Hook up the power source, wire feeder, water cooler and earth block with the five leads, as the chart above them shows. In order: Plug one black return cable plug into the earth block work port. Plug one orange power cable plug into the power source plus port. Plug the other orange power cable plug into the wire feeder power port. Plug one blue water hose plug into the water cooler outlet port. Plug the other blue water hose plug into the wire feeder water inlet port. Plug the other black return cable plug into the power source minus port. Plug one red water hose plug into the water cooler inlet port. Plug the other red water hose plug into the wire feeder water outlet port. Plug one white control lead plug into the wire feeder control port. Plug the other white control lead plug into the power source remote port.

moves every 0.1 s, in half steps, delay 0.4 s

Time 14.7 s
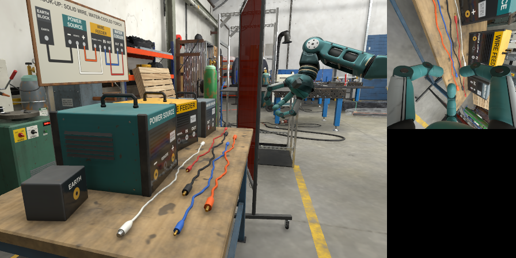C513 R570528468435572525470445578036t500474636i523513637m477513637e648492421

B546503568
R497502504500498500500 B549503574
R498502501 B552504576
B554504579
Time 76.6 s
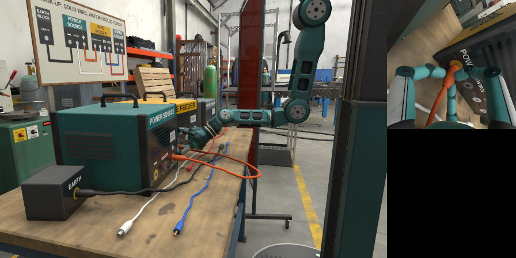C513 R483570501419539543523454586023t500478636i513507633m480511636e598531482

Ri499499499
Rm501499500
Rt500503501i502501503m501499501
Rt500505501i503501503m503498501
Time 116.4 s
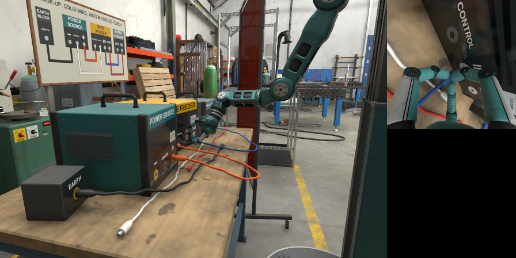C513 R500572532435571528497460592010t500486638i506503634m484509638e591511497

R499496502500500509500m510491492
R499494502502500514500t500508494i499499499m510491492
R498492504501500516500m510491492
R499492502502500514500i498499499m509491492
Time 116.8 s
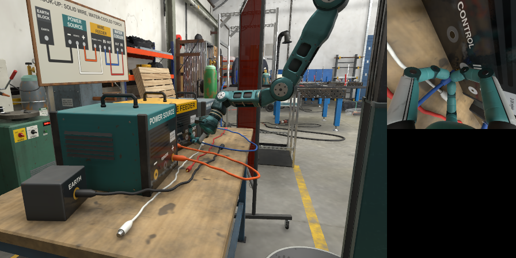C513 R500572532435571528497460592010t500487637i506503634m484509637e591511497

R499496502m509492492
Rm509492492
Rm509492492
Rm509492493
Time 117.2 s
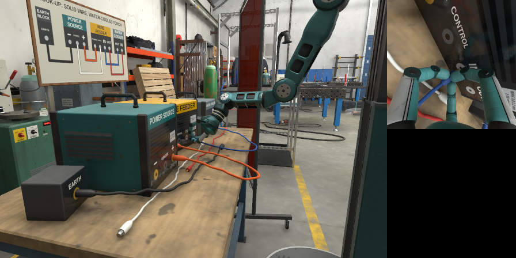C513 R499570532428563529501459591009t500487637i506503634m484509637e594512496

R500500500499498502500i498499499m509492493
Rm509492493
R496498503500498500500m509492493
R492498503m509492493
R491500504m509492493
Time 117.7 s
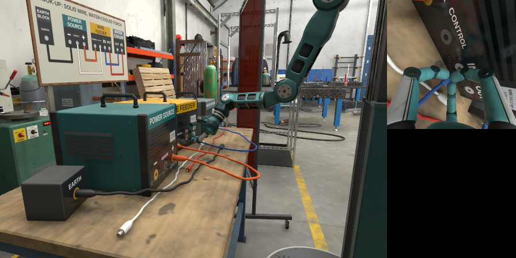C513 R499570532427562529502459591009t500487637i505503634m484509637e595513495

R491500504i498499498m509492493
R491498504501500503500m509492493
R494496504503500508500i497498498m510491492
R494494504504500518500t500509493i496498497m511490491
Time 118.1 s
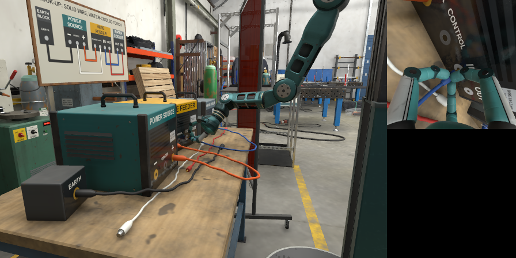C513 R498570533426562528501459591009t500487637i505503634m484509637e594512496

R494492504508500529500t500510493i495497497m512490491
R493492505509500531500m512490491
R495492506507500526500m512490491
R495492506507500517500i497498498m512490490
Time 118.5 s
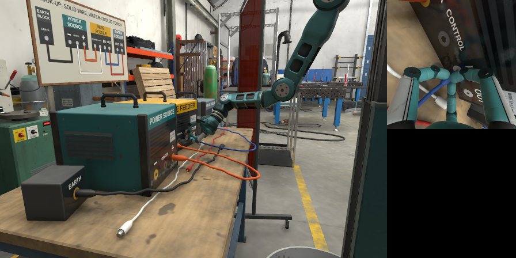C513 R497570533425560528501459591009t500487637i505503632m484509637e593512496

R492492507504500509500m512489490
R490494506m512489490
R488496505i497499499m512489490
R488496505m512489490
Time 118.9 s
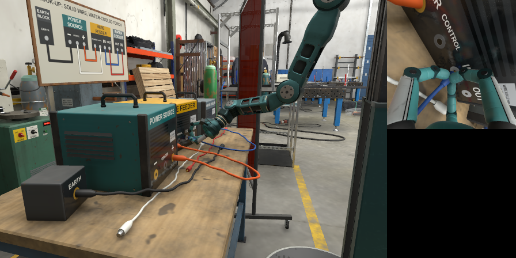C513 R497569533415543530509455589008t500487637i503502632m484510638e597514495

Rm512489490
Rm512489490
Rm512489490
Rm512489490
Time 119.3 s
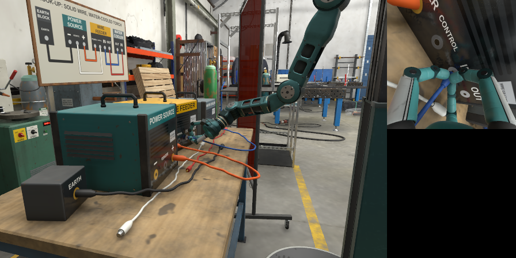C513 R496568534414540531511454588008t500487637i503502631m484510638e597514495

R494498504t500506496i499499500m507493495
R496498503t500501499i499500500m502499499
R499500502t500499500i501500500m499500500
Rt500498500i502501500m499501500
R500502500501502503500t500497500m498501500
R505508498503510504500t500497500i503502500m497502500
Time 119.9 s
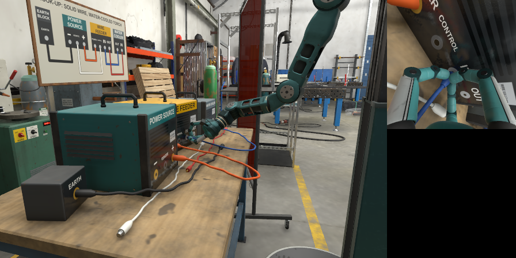C513 R496568534414540531511454588008t500487637i503502631m483510638e597513495

R510516498502518505500t500494499i509505502m495503499
R511518496502520505500t500494499i511506503m498501499
R508516497502518505500t500497499i511506504m500500499
Ri509505504m503498500
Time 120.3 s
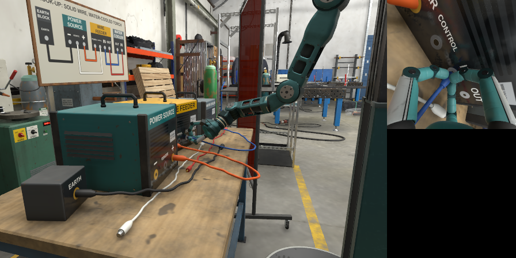C513 R496568534413539532512454588011t500485637i504503631m482510638e597514495

R502502501502502501500t500502500
R500500500t500501500i501501501
Rt500505500i496498500m503498500
Rt500505500m505497500
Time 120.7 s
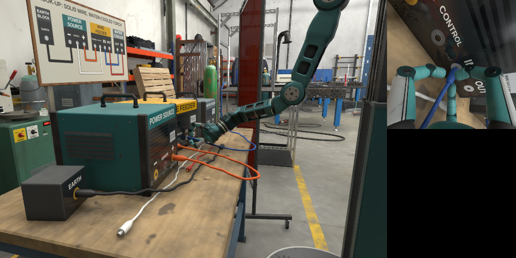C513 R498571534417535543524453585024t500479637i514508634m479512637e600515491

Ri495497500
Rt500504500i495497500m505497500
Rt500503500i500500499m505497499
Rt500499500m505497499
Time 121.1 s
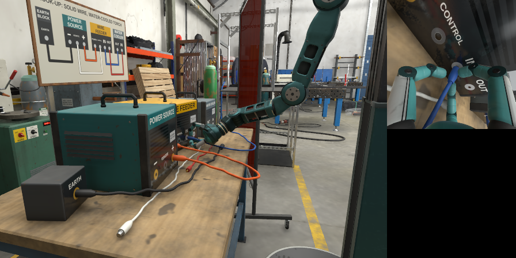C513 R498572534417534545526453584025t500481636i519511637m482510637e600515491

Rt500501498i496497497m503498497
Rt500509493i485491490m511493490
R500500500t500515489i479488484m517490484
Rt500517487i475485478m521488479
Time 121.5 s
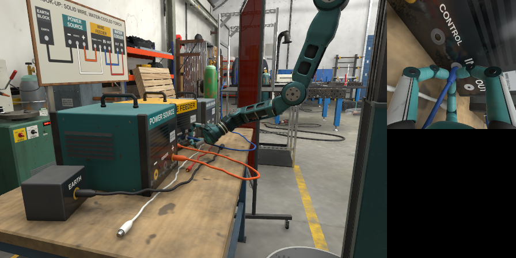C513 R498571534417534545526453584015t500486637i516509638m488507637e601515491

Rt500518486i473484475m523487477
Rt500518485i472484473m524487476
hold
hold
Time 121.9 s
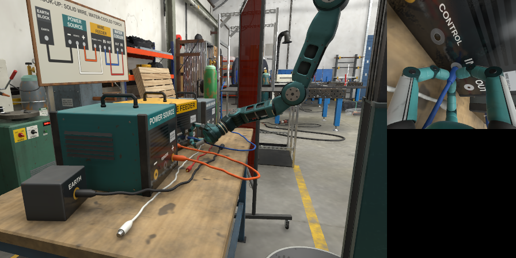C513 R498571534417534545527453584012t500487635i516509636m490506635e600515491

R497504501
R492504503498502499500
R487502504
R480500508
R477500511
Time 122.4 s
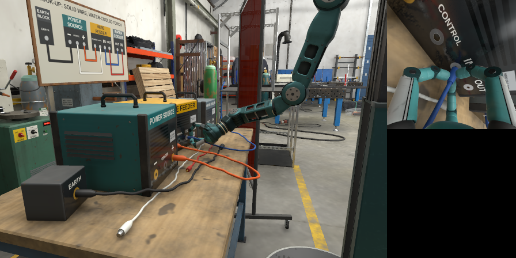C513 R498571534417533545527453584012t500487635i516509636m490506635e600515491

R473500513
R472500515
R472500515
hold
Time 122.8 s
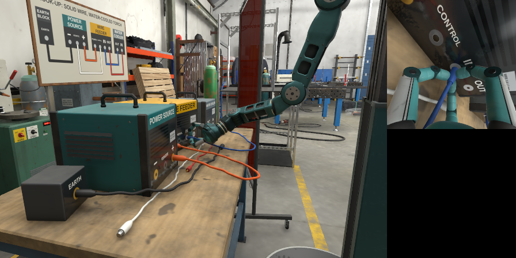C513 R497571534418534546527453584012t500487635i516509636m490506635e599515491

R479500510i473484475m524486476
R487502507
R495504502
R497504501
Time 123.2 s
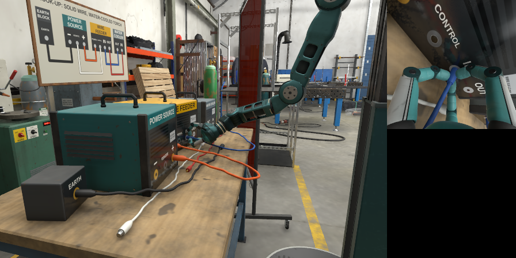C513 R496571535418534545527454584012t500487634i516509635m490506635e598514492

hold
hold
R499502502
R502500501
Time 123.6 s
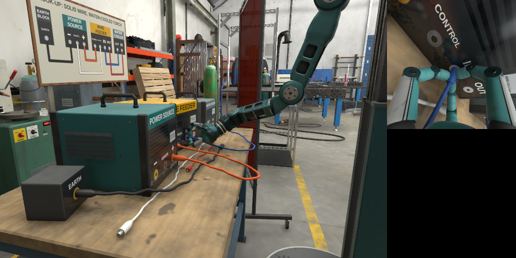C513 R496571535418533546528453584012t500487635i515509636m490506635e598514492

R499500502t500517487i474485476m523487477
R496500503t500512492i481489485m517490486
Rt500504497i493496496m507496496
Rt500499500i500500501m501500500
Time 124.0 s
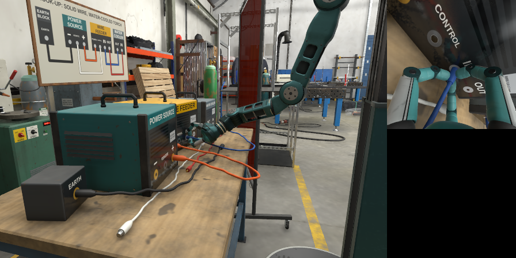C513 R496571535418533546527453584012t500487635i515509636m490506635e599515492

Rt500499500i501501500m499500500
Rt500498500i502501500m498501500
Ri503501500m498501500
Rt500494500i505503500m494504500
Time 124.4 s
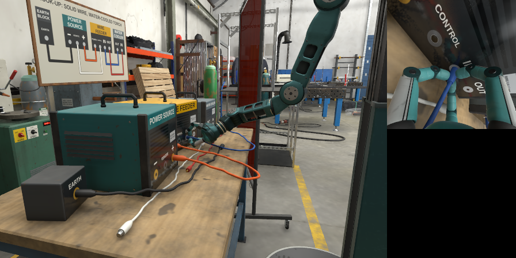C513 R497571535418534546527453584012t500487635i515509637m490506636e599515491

Rt500491501m490506500
Ri502501500m492504501
Rt500496501m496502501
hold
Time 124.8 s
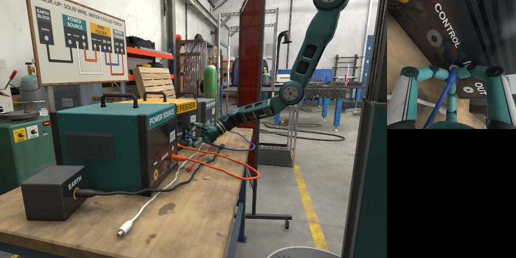C513 R496571535418534546527453584017t500484635i517510637m487507636e599515492

Rt500501500
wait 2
R504494497t500502500i498499499m502499499
R510484494t500504498i494497497m505497497
R520472488t500501500i498499499m502499499
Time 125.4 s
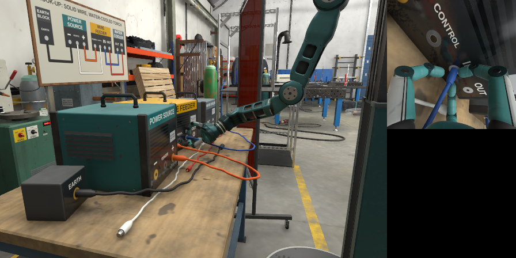C513 R496571535418534546527453584031t500476636i520512637m480512637e599514492

R527462482501500498500t500504498i494497497m506497497
R535456471496502494500t500499502i502501502m498501502
R539456459494504490500t500499501
R540462448490506484500
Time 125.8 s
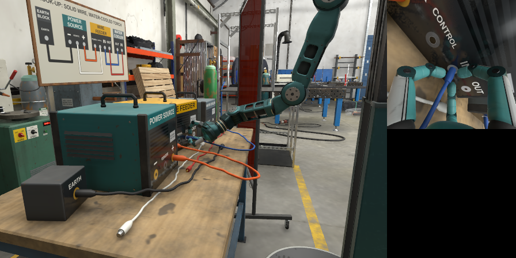C513 R497569534418534545527453584024t500479635i517510635m482510635e600515491

R537472440487506478500
R537482436484508474500
R538492434482508473500
R538500434482508473500
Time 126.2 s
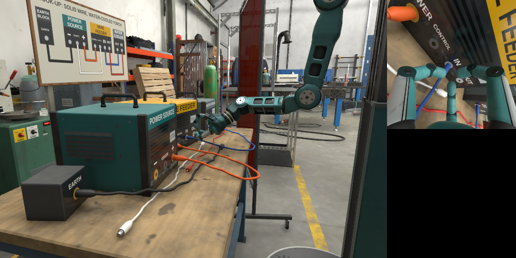C513 R505559527421541546526454585025t500479636i518510636m482510636e611518484

R537506436482508473500
R531510444483508476500
R524514452486506479500
R517512466489504486500
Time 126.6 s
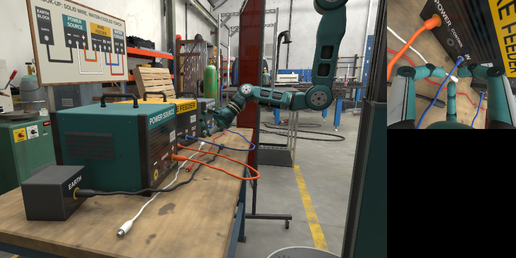C513 R514557513434561544522460589027t500479636i518511637m481511637e617518479

R511506479493502492500
hold
R502502496498500499500
hold
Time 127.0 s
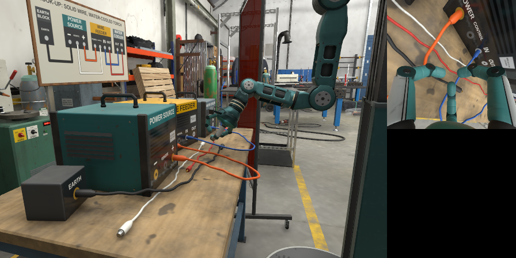C513 R521559502446574540521466592027t500479636i518511637m481511637e619518478

hold
B500500501
B504500509
B510500525
B517501542
R494502499 B522501555
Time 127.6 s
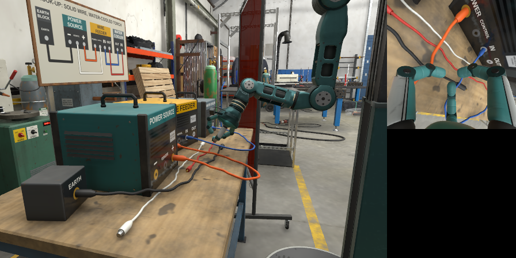C513 R522560499450578538521468593027t500479636i518511637m481511637e619518478

B525501562
B526502565
B525502563
B522501553
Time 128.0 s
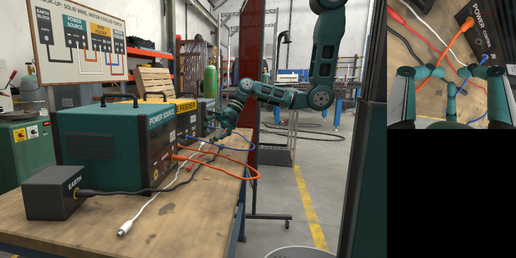C513 R517560492447577534515469594027t500479636i518511637m481511637e615518478

B517501539
B510500524
R503498503
hold
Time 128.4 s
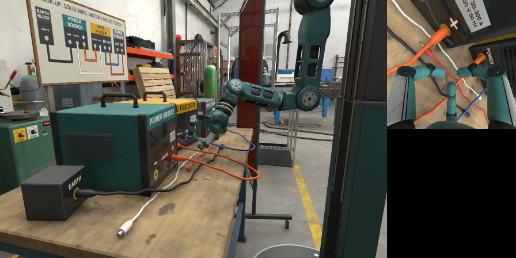C513 R504560472442578523496469595027t500479636i518511637m481511637e603518478

R504498502
hold
hold
R496498493499500496500
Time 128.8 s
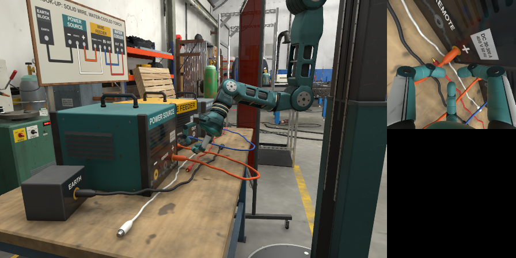C513 R499560463440578519488468594027t500479636i518511637m481511637e598518477

R498492486497502491500
R498488472496504484500
R495488460492506477500
R493494449489508471500
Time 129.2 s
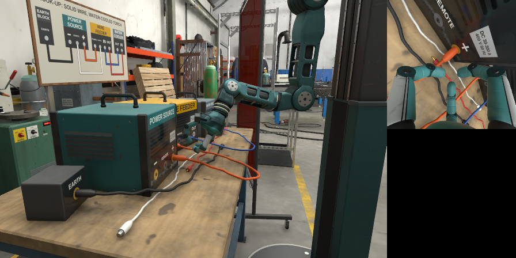C513 R500560464440578519489468594027t500479636i518511637m481511637e598518477

R490502443488508467500
R490516440487508466500
R492530442487508466500
R494538450488508470500
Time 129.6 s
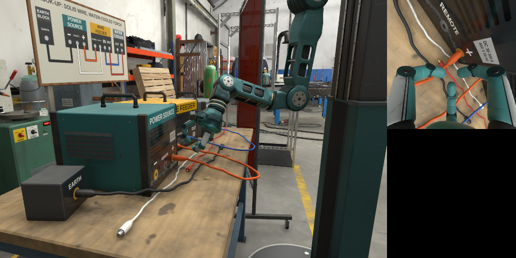C513 R500558458449584517488473596027t500479636i518511637m481511637e590518475

R496540457488506476500
R497532470491504484500
R496520482495502491500
R499510490
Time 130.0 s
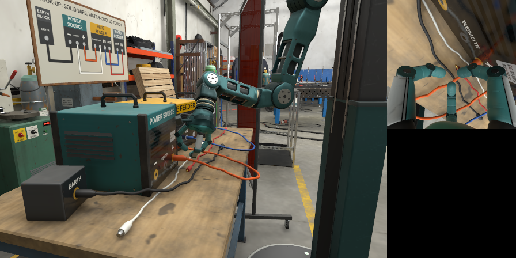C513 R498562445473596512489485598027t500479636i518511637m481511637e575515471

R502504496499500499500
hold
hold
R499512501500502500500
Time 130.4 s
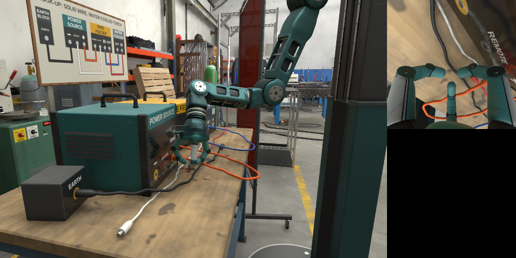C513 R498569438487599507491492599027t500479636i518511637m481511637e568512468

R497524503500506500500
R497536503500506500500
R497544503500506500500
R499544501499506501500
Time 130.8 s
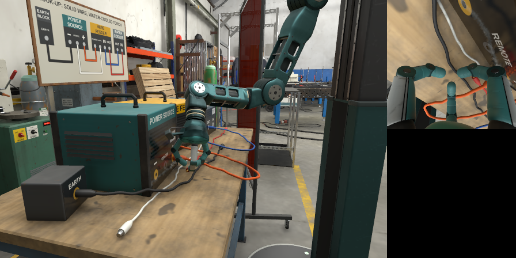C513 R498569437487599506491493599027t500479636i518511637m481511637e567512468

R499538501
R499526501
R500514500
R500506500
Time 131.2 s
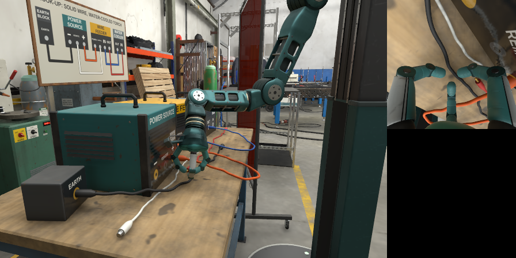C513 R497577438488599507495493600027t500479636i518511637m481511637e567512468

hold
hold
Rt500503501i497498500m502499501
Rt500505501i495497500m504498501
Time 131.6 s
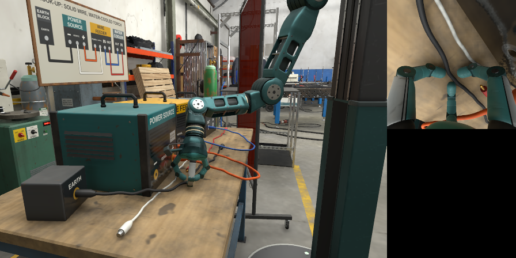C513 R497583438488599506497493600026t500479636i518511637m481511636e566511468

hold
Rt500504501i495497500m504498501
Rt500503500i495497499m504498500
Rt500503500
Rt500504501i495497500m504498501
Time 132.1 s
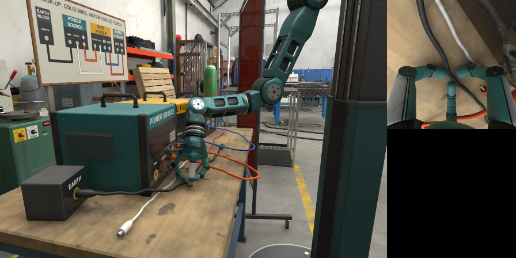C513 R497583438488599506497494600022t500481636i516509637m483510636e566511468

Rt500504501
Rt500502500i495497499m504498500
Rt500499499i499499498m505497499
R501508501501500499500t500501499i497498498m502499499
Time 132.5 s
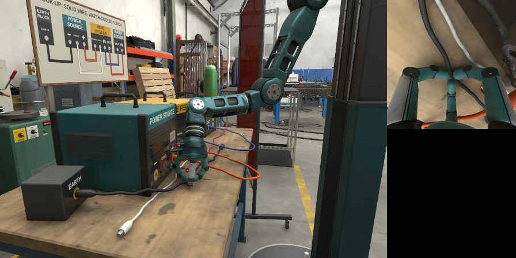C513 R497583437488599506497494600011t500486636i511506637m488507636e566511468

Rt500505497i493496495m505497496
Rt500508495i489494492m509495493
Rt500510494i486492489m512493491
R500506500
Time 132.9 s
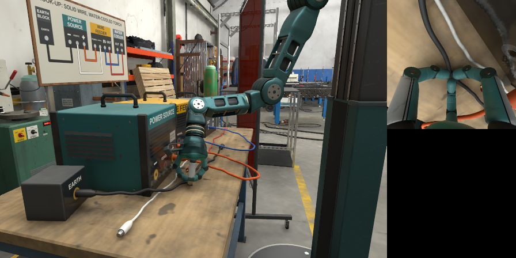C513 R497582438488599506497494600009t500486637i511506638m489506637e566511468

R500506492i487492490
R498506480
R494506462
R492504445
R489504433
R488504426
